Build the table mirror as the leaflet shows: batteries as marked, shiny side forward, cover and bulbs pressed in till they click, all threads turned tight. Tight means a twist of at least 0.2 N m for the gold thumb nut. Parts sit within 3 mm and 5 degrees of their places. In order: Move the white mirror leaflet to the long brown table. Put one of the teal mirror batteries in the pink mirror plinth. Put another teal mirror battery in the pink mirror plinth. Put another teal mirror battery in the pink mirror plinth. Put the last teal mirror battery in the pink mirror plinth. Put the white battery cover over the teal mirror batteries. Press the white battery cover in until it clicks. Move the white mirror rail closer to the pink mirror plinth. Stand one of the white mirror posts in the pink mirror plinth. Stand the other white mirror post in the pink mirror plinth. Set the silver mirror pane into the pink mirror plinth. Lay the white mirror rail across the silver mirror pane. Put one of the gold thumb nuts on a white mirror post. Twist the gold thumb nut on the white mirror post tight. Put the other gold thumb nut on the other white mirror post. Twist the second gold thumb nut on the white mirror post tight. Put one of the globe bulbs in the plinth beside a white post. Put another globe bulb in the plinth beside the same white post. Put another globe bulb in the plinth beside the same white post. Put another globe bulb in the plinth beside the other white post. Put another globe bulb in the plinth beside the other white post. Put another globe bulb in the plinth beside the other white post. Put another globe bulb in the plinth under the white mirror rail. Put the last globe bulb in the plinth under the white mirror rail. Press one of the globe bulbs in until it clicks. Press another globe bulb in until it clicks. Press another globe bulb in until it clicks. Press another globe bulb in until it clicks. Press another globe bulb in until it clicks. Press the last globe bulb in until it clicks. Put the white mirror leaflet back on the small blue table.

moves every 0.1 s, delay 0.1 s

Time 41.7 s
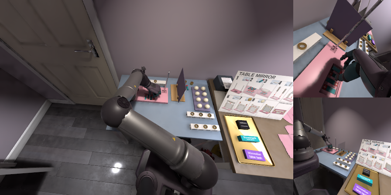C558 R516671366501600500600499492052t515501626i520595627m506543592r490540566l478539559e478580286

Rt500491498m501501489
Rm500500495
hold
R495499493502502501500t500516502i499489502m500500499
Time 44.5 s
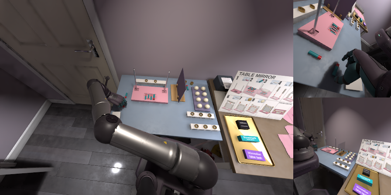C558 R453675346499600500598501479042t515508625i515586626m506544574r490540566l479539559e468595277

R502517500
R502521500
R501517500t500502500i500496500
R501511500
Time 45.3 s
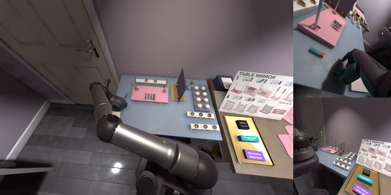C558 R453682346500600500598500479036t515510625i515579626m506544574r490540566l479539559e468600278

Rt500502500i500495500
Rt500503500i500494500
Ri500494500
Rt500500499i500498500
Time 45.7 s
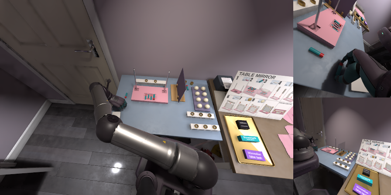C558 R453682346500600500598500479032t515512625i515574626m506544574r490540566l479539559e468600278

Rt501505499i501494499m500500499r500500499
R501494499t501512499i501489498m500500497r500500497l500500497
R501483500500499500500t501515499i502486497e500495497
R505472502500493502500m500500497r500500497
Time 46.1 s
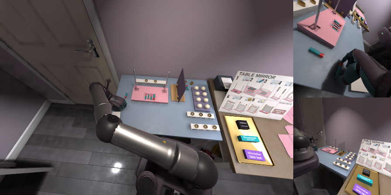C558 R453681346500600500598500480030t515513624i515573626m506544572r490540564l479540557e468599278

R511466504500483504500t501516498i502484496m500500497r500500497l501500498
R519465508500472506500m500500497l501501498
R526469512501463507500m500500497r500500497l500501498
R534474517502458506500m500500497r500500497l500500498
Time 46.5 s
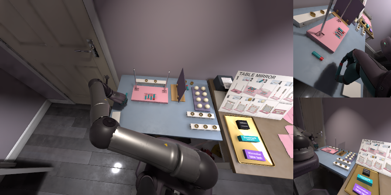C558 R458670349494600499600506506030t515513625i516572625m506544568r490540561l479540555e469586270

R540478521504457505500
R545480522504457503500m500500497r500501497l500501498
R549481523505457502500
R552483521505456500500
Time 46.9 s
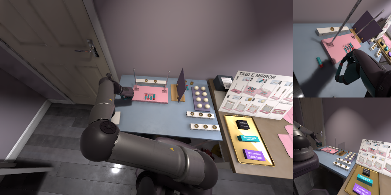C558 R471663356489599499585510552030t515513625i516572625m506544565r490541557l479541552e475570263

R554486519505456498500m500501498r500501499l500501499
R554493517505456496500
R552502515505456495500
R545513513504457494500r499501499
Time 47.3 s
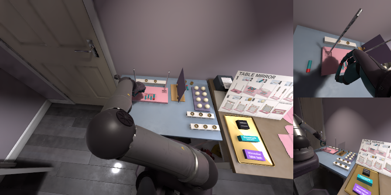C558 R488661363493600499549505587030t515513625i516572625m506545563r490542557l478542551e487555267

R537523510503460494500
R527529507502469495500
R517530503502480497500
R508524501
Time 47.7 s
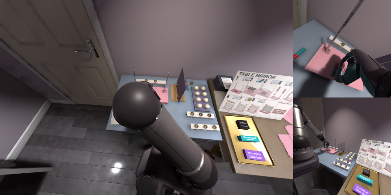C558 R498669366500600500513500599030t515513625i516572625m506545563r490542556l478542551e497551280

R503515499501496500500
hold
hold
hold
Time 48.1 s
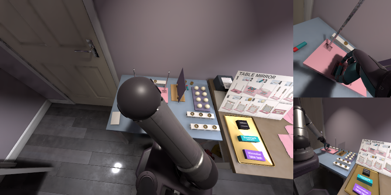C558 R499673366500600500509500600030t515513625i516572625m506545563r490542556l478542551e497553282

R501503501500500500500
R500507503500499500500
R500509503
R500508502t501512499i501488498
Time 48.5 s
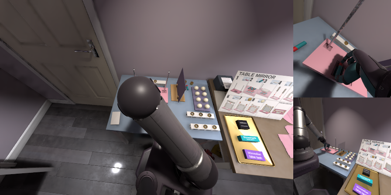C558 R499675367500600500509500600030t515513625i516572625m506545563r490542556l478542551e497554284

R500505500t500504500i500496500
R501503499t500499500i500501500
R501501499t500497500i500503500
Rt500495500i500505500
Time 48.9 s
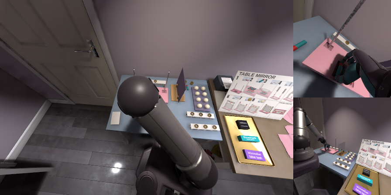C558 R499677367500600500508500600033t515511625i515574626m506545563r490542556l478542551e497555285

Rt500494500i500511500m500499505r500500503l501498503
Rt500498500i500512500m500498507r500499504l500499503
Rt500501500i500511499m500499509r500498507l501498505
Rt500503500m500500506r500500504l500499502
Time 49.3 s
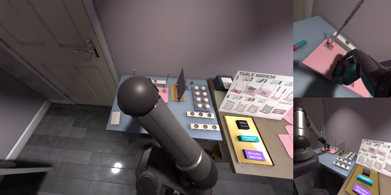C558 R499677367500600500508500600042t515507625i515586625m506543570r490541560l478541555e496555285

R500493499t500501500m500501504r500500504l500500502
R498482499i500499501r500500502l500500502
R490471497t500499500i500497501r500500502
R477463494501501499500m500500501r500500502
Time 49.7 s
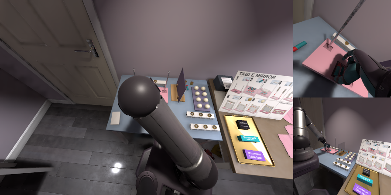C558 R498672367500600500508500600042t515508625i515588626m506544573r490541564l478540557e498552283

R459465492500502498500l500500501
R443472492500503498500r500499501
R433484497500503499500l501500501
R428497505500504500500
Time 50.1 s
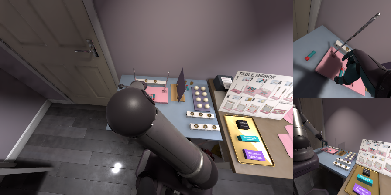C558 R482663365501600500511499599042t515508625i515586626m506544574r490540566l478540558e491553271

R433511512
R442522516500503501500l500499501
R458529514
R474531509500502502500
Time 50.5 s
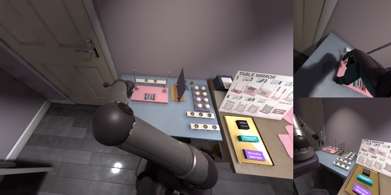C558 R462668369501600500515500599042t515508625i515586626m506544574r490540566l479539559e481565272

R487525505
R495515501
R499506500
hold
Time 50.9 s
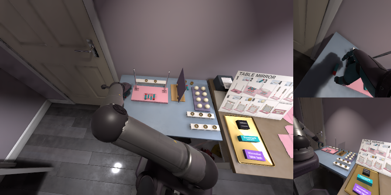C558 R459675371500600500516500599042t515508625i515586626m506544574r490540566l478539560e478571274

hold
hold
R501508500
R501517500500499500500
R501521500
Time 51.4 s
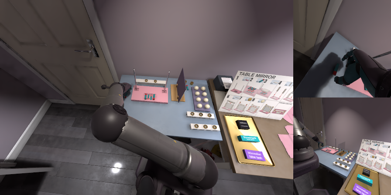C558 R459676371500600500516500599042t515508625i515586626m506544574r490540566l478539560e477572275

R501517500t500503500i500497500
R501510500500500500500
R501505499t500503500i500497500
R500502499t500503500i500496500
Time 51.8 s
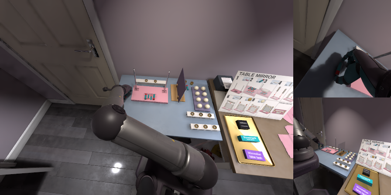C558 R459682371500600500515500599038t515510625i515583626m506544574r490540566l478539560e476575276

Rt500503500i500496500
Rt500503500i500496500
Rt500503500i500495500
Rt500504500i500495500
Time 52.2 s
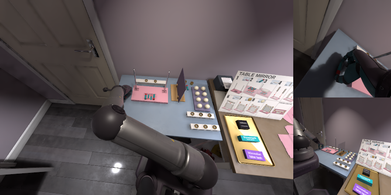C558 R459682371500600500515500599033t515513625i515579626m506544574r490540566l478539560e476575276

Rt500504500i500494500
Rt500501500i500497500
Rt500507499i500492498m500500499r500500499l501500499
R502493499t501513498i501487497m500500497r500500497l501500497
R504481498t501515498i501486497
